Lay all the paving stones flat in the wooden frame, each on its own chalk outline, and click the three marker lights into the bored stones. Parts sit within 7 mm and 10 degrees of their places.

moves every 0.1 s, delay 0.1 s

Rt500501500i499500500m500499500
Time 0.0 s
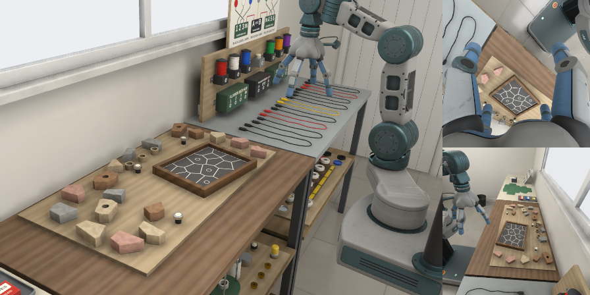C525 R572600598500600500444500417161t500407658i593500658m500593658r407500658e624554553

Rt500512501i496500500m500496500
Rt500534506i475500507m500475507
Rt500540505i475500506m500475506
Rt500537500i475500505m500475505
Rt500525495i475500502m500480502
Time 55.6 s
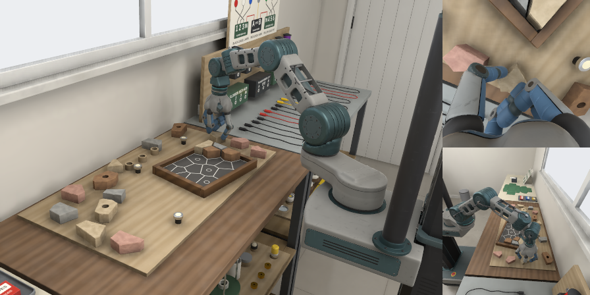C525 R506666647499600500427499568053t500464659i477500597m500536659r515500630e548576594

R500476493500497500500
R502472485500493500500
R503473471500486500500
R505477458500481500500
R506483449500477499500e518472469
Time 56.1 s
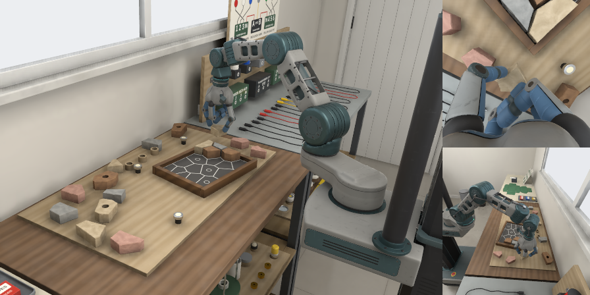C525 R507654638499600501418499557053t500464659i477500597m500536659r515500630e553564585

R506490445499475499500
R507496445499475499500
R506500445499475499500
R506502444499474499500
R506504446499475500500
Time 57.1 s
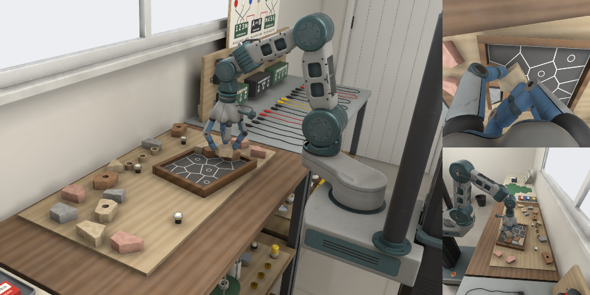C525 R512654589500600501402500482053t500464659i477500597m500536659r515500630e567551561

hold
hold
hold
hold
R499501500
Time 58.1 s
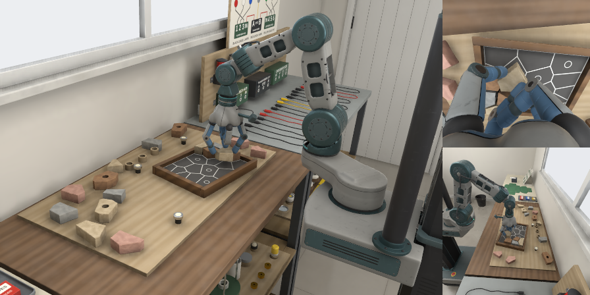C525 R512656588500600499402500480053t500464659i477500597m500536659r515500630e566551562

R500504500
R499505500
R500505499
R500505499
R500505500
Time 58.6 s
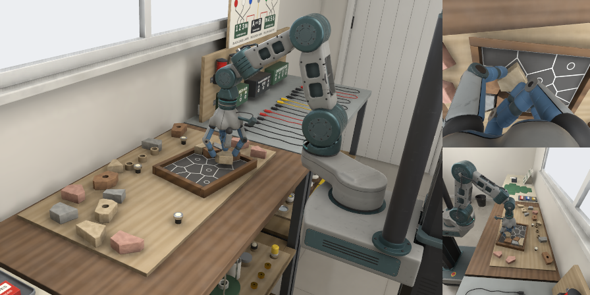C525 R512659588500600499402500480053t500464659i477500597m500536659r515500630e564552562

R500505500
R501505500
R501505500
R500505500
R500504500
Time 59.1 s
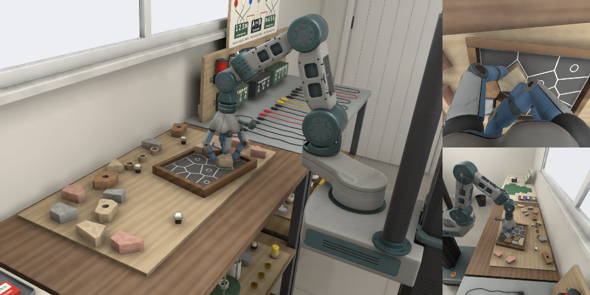C525 R512662588500600499402500480053t500464659i477500597m500536659r515500630e563552563

R500502500
R500499500
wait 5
Rt500489499m500511500
Rt500473498m500517500
Rt500473498m500518500
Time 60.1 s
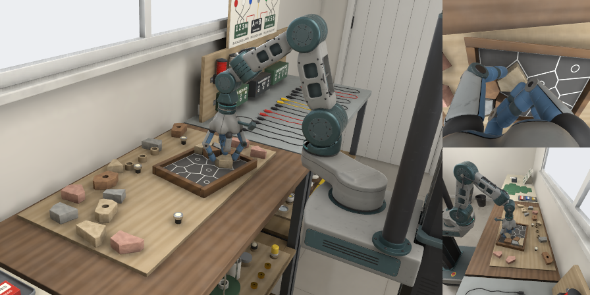C525 R512662588500600499402500480055t500463659i477500597m500537658r515500630e562552563

R500501500t500479498m500517499
Rt500498500m500509499
R500500500t500506500m500503499
Rt500508501m500499500
Rt500505500
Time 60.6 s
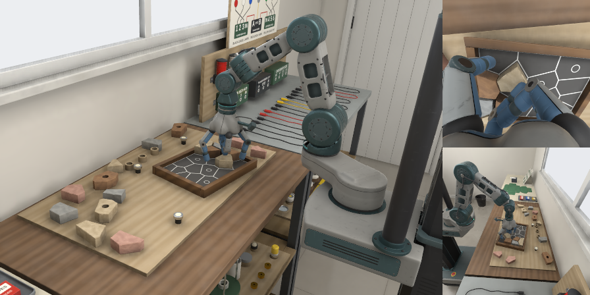C525 R512662588500600499402500480098t500440657i477500597m500557658r515500630e562552563

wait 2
Rt500501500
hold
R500499500
R500494500
R499488500500501500500
R494482497500505500500
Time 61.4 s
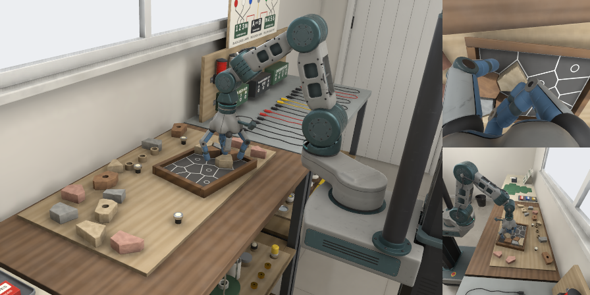C525 R512660588500600499402500480093t500444657i477500597m500556658r515500630e564552563

R486481494499510500500
R471485489498520500500
R458492485497530499500
R450497481497535500500
R448499480497537501500
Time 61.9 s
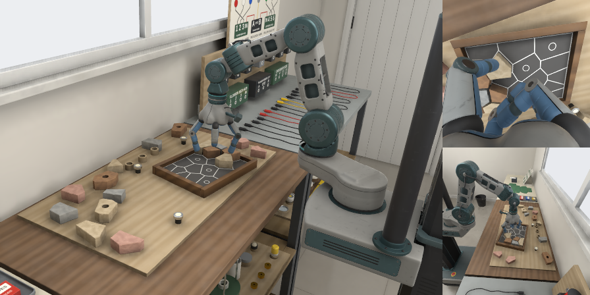C525 R500653584500600497400500508093t500444657i477500597m500556658r515500630e558552560

R447500480497539502500
R447501480496539503500
R447501479497539504500
R447500479498539504500
R447500479498539504500
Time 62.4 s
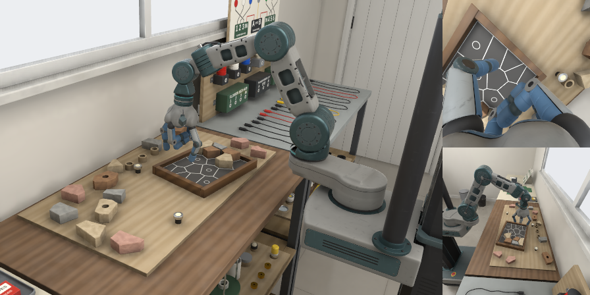C525 R472653573493600493429500571093t500444657i477500597m500556658r515500630e538558556

R447500479498539504500
R447501479499539505500
R447503478500539505500
R446506478501538505500
R447509479501538505500
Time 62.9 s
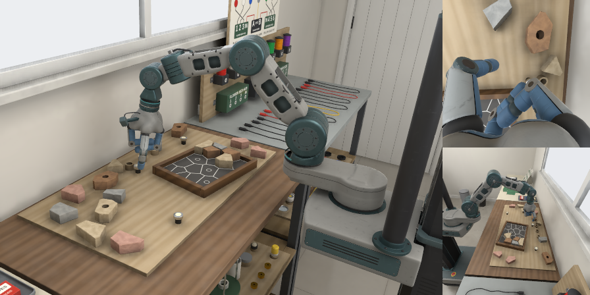C525 R441654561483599500500500600093t500444657i477500597m500556658r515500630e517570544

R453512482501533504500
R462512485502527504500
R474511490502519503500
R484508494501512502500
R493504498
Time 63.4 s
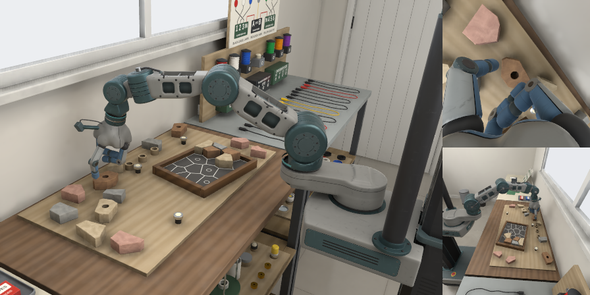C525 R422659553481598510546500589093t500444657i477500597m500556658r515500630e504586534

R498501500501502501500
hold
hold
R499504501500499500500
R499509501
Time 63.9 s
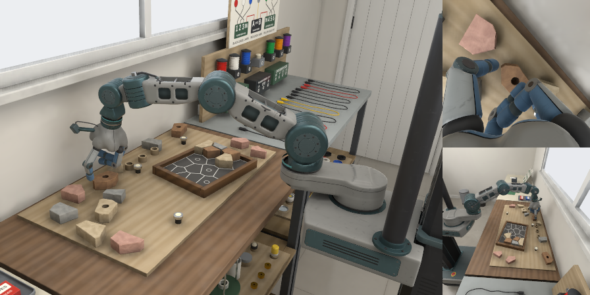C525 R420661552481597512551499586093t500444657i477500597m500556658r515500630e503588533

R500512501
R500513501
R500510501
R500506501
R500502500
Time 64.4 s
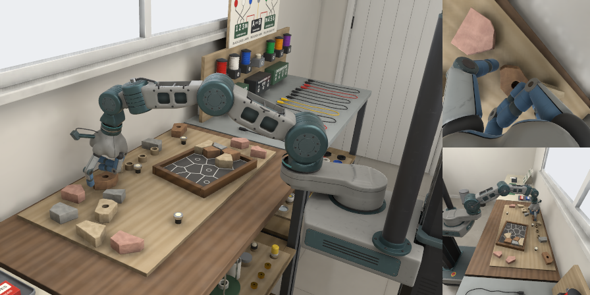C525 R419666553481597512550499587093t500444657i477500597m500556658r515500630e502590533

R500501500
hold
hold
Rt500508500m500489499
hold
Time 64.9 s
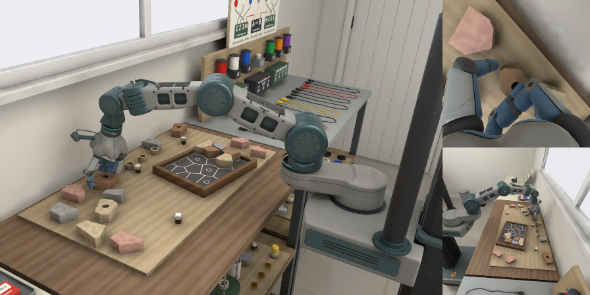C525 R419667553481597512550500587089t500446657i477500597m500554658r515500630e502590533

hold
Rt500505500m500496500
Rt500506500m500494500
Rt500508500m500491500
Rt500509499m500488499
Rt500509499m500485498
Rt500509498m500482496
Rm500480495
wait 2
R500493500
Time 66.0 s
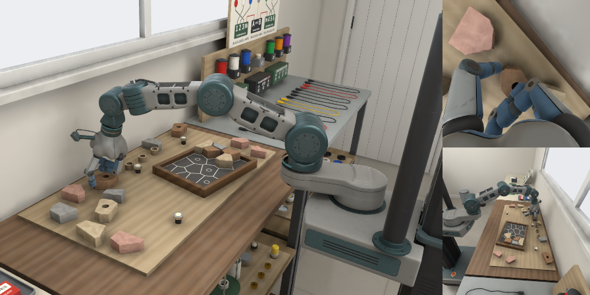C525 R419667553481597512550499587077t500452658i477500597m500547658r515500630e502590533

R501484501499499501500
R505475504500497501500
R514471509500493500500
R525473515500487499500
R537477523500482499500
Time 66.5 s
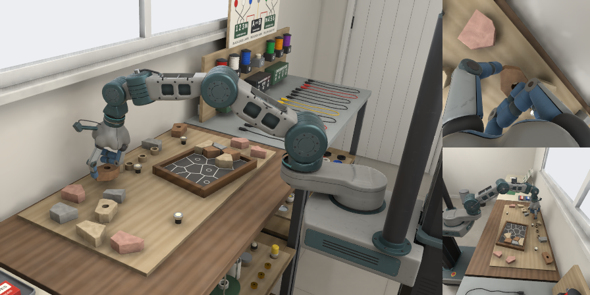C525 R422658555479597511545500589077t500451658i477500597m500547658r515500630e505583535

R544483529499478500500
R547489530499476500500
R548495530500475499500
R547498530500475499500
R547499531499476499500e534486529
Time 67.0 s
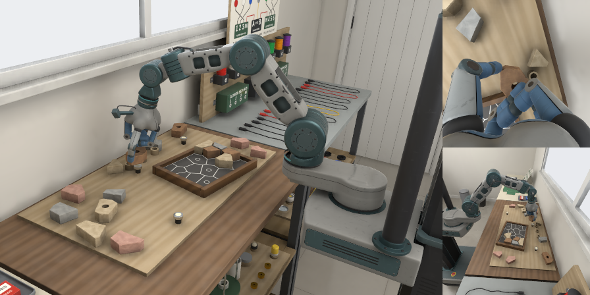C525 R447651570477597501503499600077t500451658i477500597m500547658r515500630e528562550

R547500531499476499500e533489529
R547500531500476499500
R546501530500475499500
R547502530500476499500
R546503531499477500500
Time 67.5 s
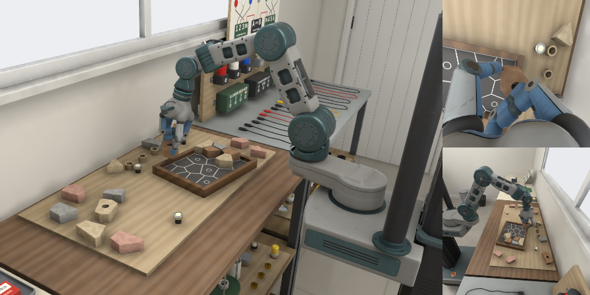C525 R469651584479597492463499593077t500451658i477500597m500547658r515500630e542558561

R540504526499479500500
R532505521500483499500
R522505514500488499500
R513503508500493499500
R506501504500497500500
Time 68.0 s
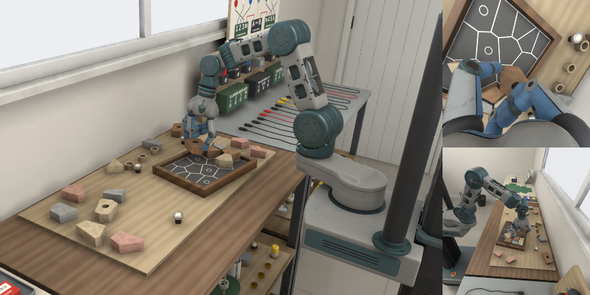C525 R488653596483597485434500575077t500451658i477500597m500547658r515500630e552557570

hold
hold
R500500500
R500501500500500499500
R501502499
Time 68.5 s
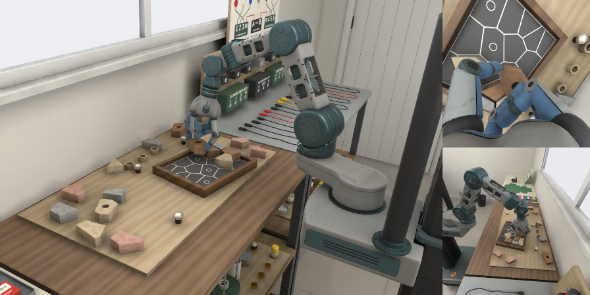C525 R490654597483597485432500573077t500451658i477500597m500547658r515500630e552557571

R501503499
R500504500
R500504500
R500505500
R501505500
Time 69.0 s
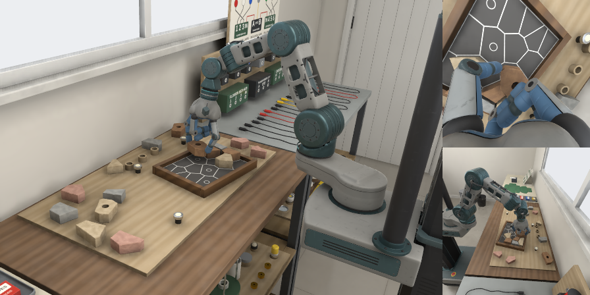C525 R490656597484597485432500573077t500451658i477500597m500547658r515500630e551558572

R500505500
R500504500
R500504500
R500505500
R500505500
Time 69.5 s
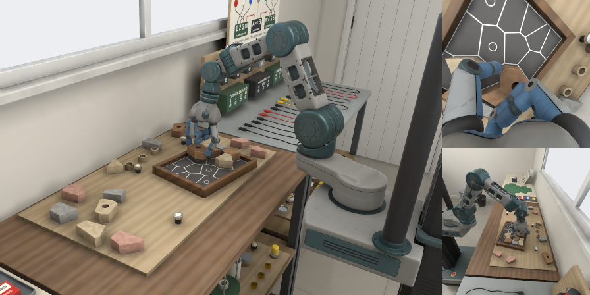C525 R490659597484597485432500573077t500451658i477500597m500547658r515500630e551559572

R500505500
R500504500
R500505500
R501504500
R501502500
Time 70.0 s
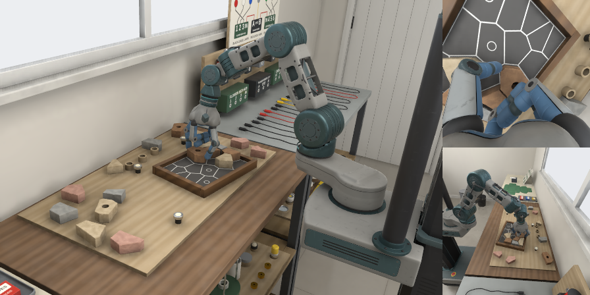C525 R490663597484597485432500573077t500451658i477500597m500547658r515500630e549560573

R500500500
R500500500
hold
Rt500490500m500508500
Rt500482499m500514500
Rt500477497m500519499
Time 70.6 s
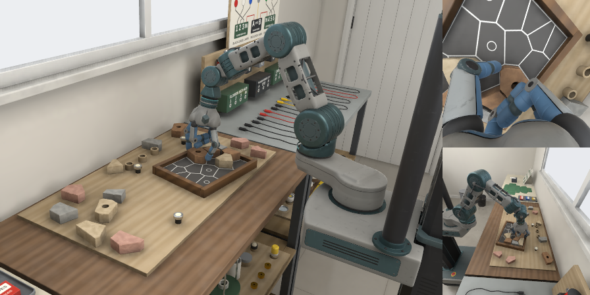C525 R490663597484598485432500573083t500447658i477500597m500548658r515500630e549560573

R500501500t500493499m500509499
Rt500506500m500498499
Rt500512501m500493500
Rt500509501m500493501
Rm500496500
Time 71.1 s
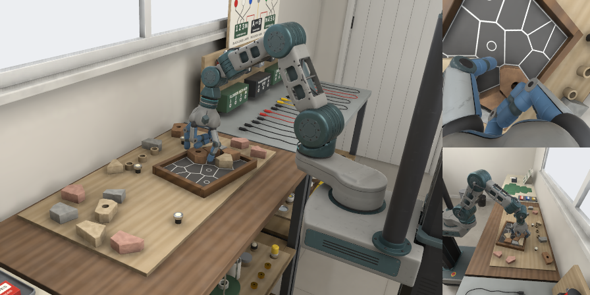C525 R490663597484598485432500573097t500441657i477500597m500557657r515500630e549560573

Rm500498500
hold
hold
R500493500
R501487500
R506482502501499500500
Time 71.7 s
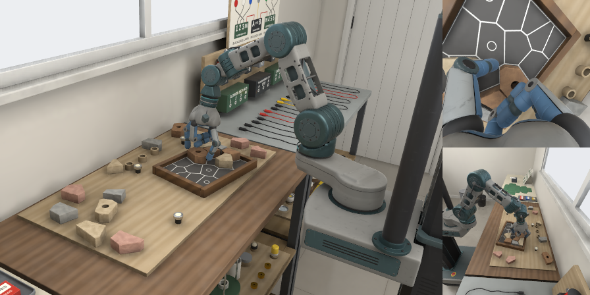C525 R490660597484598485432500573091t500444658i477500597m500554657r515500630e550559573

R514481505501498499500
R527483510502496498500
R539488515503495497500
R546493518504494496500
R550498518504494495500
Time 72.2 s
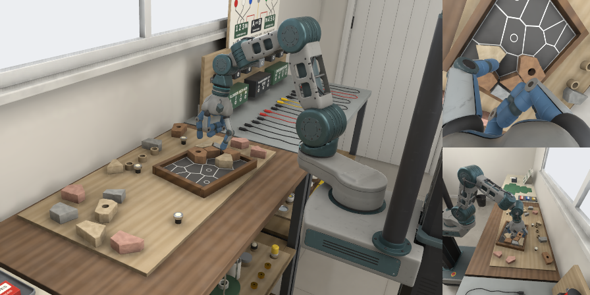C525 R506653603488599488426499568091t500444658i477500597m500554657r515500630e561554570

R550501518505494495500
R550503519505494495500
R550506519505494495500
R549509519505494496500
R544511516504494496500
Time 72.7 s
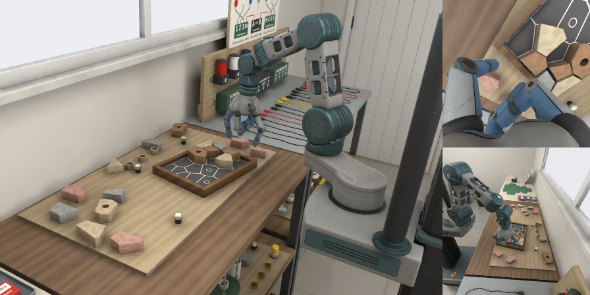C525 R533655613497600496419499559091t500444658i477500597m500554657r515500630e574551569

R536512513503496497500
R523511509503497498500
R514508505
R507504502501499499500
R502501501
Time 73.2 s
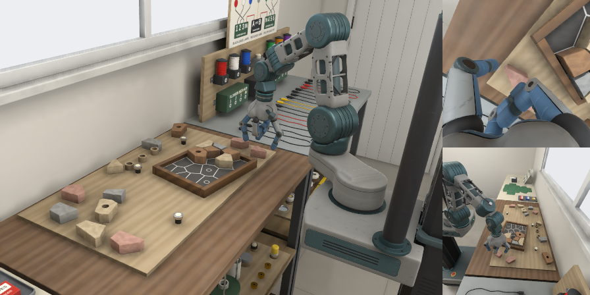C525 R545660618499600500416500555091t500444658i477500597m500554657r515500630e578551571

hold
hold
hold
R500504500
R499509499500499500500
R499513499
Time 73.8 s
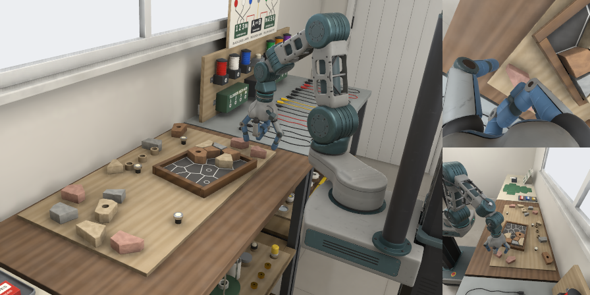C525 R545661618500600500416500554091t500444658i477500597m500554657r515500630e578551571

R499513499500499500500
R500510500500499500500
R500507500
hold
hold
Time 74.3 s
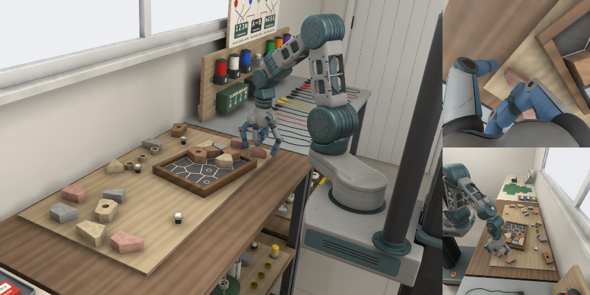C525 R545667617500600500415500553091t500444658i477500597m500554657r515500630e575552574

hold
Rt500512500m500489500
Rt500519500m500484500
Rm500485500
hold
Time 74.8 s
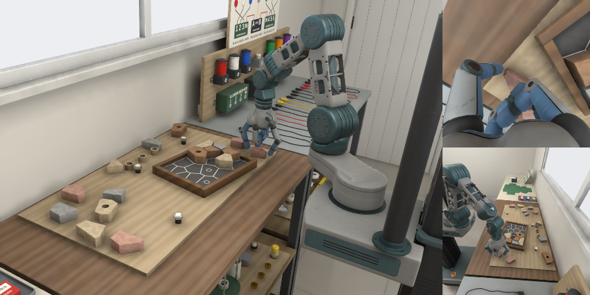C525 R544667617500600500415500553062t500460658i477500597m500541658r515500630e575552574

Rt500504500m500495500
Rt500506499m500492499
Rt500508498m500489498
Rt500509497m500486497
Rt500510496m500484495
Rt500511496m500482494
Rt500512496m500479493
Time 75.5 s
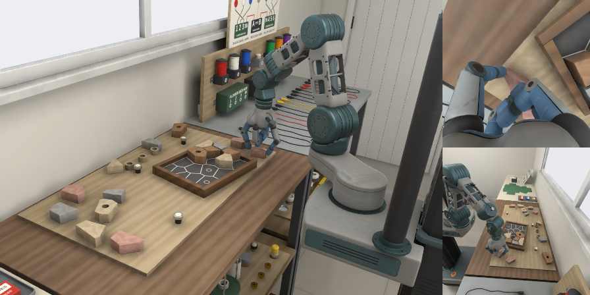C525 R544667617500600500415500553058t500462657i477500597m500540658r515500630e575552574

hold
R500499500
R500493500
R499485500500501500500
R494477497500504500500
R487473492500509500500
R475474484500517500500e497496483
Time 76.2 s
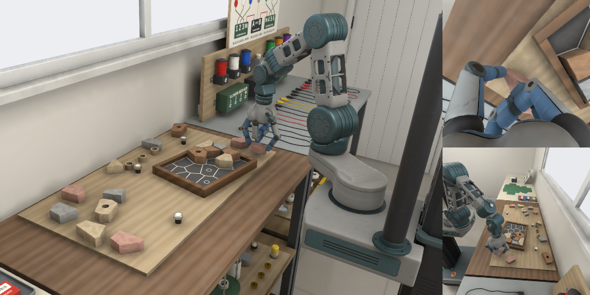C525 R544661617500600500416500555058t500462657i477500597m500539658r515500630e577551571

R464478478500524500500
R456485474500529500500
R453491472499532500500
R453495471499533500500
R454498471500533500500
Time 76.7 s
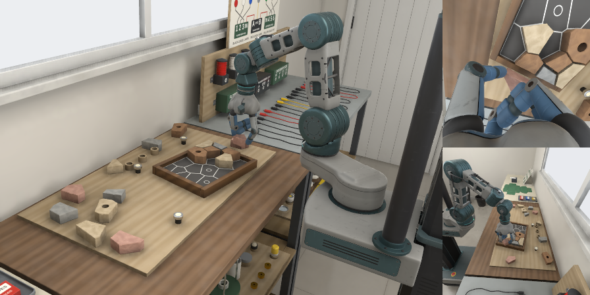C525 R524651605500600500448500586058t500462657i477500597m500539658r515500630e570550562

R454500471500532500500
R453501471500532500500
R453502472500533501500
R453503472501533501500
R453505471501532500500
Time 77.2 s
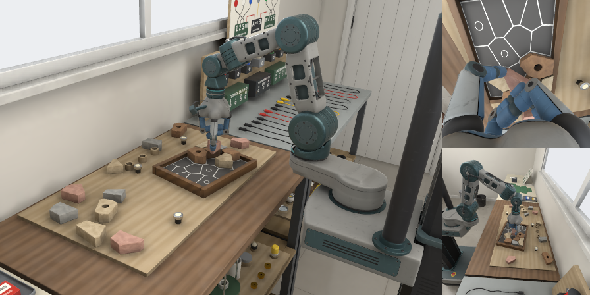C525 R497651589500600500512500599058t500462657i477500597m500539658r515500630e549553554

R454508472500532500500
R460511475500528501500
R468511480500523501500
R478510487500516501500
R486508492500509501500
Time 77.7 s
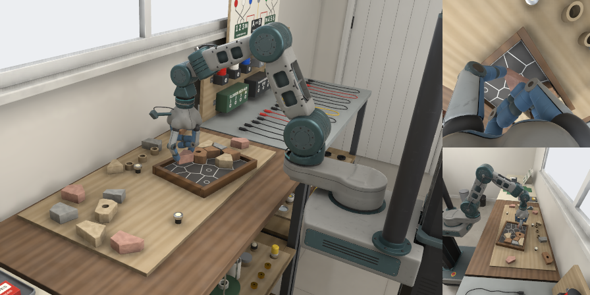C525 R477656577501600500556500583058t500462657i477500597m500539658r515500630e535558550

R494504496500504501500
hold
hold
hold
hold
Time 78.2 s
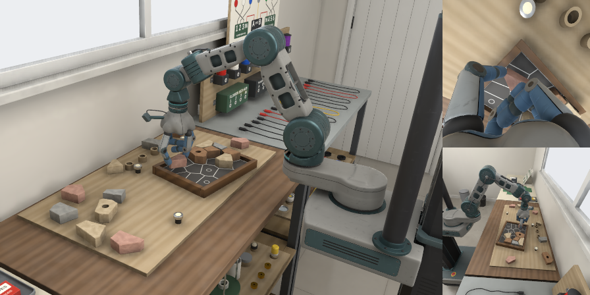C525 R473658574500600500563500578058t500462657i477500597m500539658r515500630e532559549

hold
R501501501501501500500
R501502501
R500503500
R500504500
R500505500
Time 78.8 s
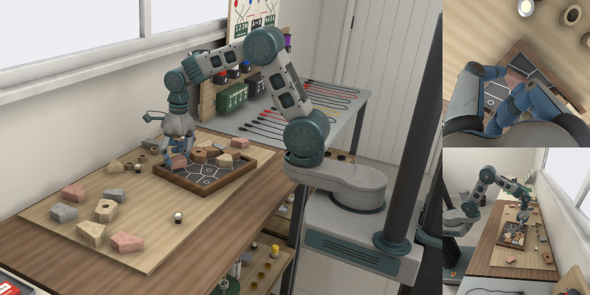C525 R474659575500600501563499577058t500462657i477500597m500539658r515500630e532559549

R500505500
R500504500
R500504500
R500504500
R500504500
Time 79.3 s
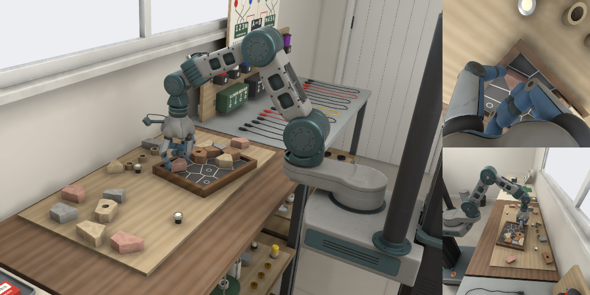C525 R474662575500600501563499577058t500462657i477500597m500539658r515500630e531560549

R500503500
hold
hold
Rt500489500m500507500
Rt500484499m500511500
Rt500480499m500515500
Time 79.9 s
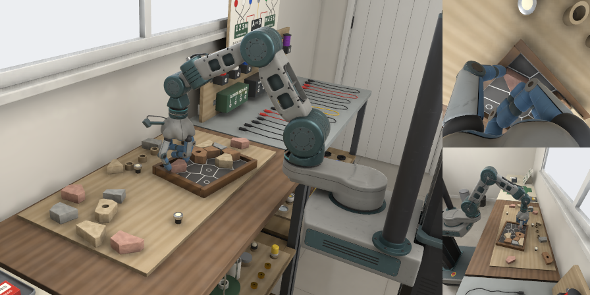C525 R474663575500600501563499577070t500454657i477500597m500543658r515500630e530561550

Rt500495500m500507500
Rt500505501m500499500
Rt500510501m500495500
hold
Rm500497499
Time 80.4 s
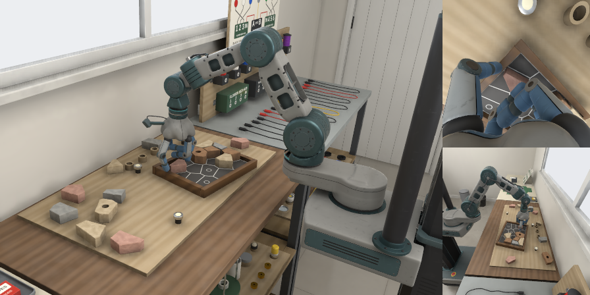C525 R474663575500600501563499577074t500454658i477500597m500547658r515500630e530561550

hold
hold
R500494500
R500487500500499500500
R497482497500495500500
R493481492500489500500
